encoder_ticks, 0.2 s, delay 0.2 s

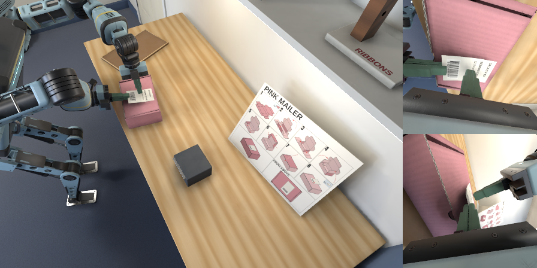R joints 137 -3 -139 121 -164 97 54, 520 -17 857, 97 10 -22, 22 4 98, 0. L joints 129 15 -104 78 -73 65 -25, 582 -3 869, 3 -30 -95, 99 10 0, 0. Torso joints 343. Base. Camera 712 -805 1694, 10 53 -84, 98 -19 0
3610,2012,467,3428,179,3149,2668,0,3521,2219,870,2933,1223,2782,1759,0,343,0,0,2048

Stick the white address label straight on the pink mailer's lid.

3614,2007,461,3430,184,3150,2676,0,3500,2205,860,2922,1205,2761,1762,0,341,0,0,2048
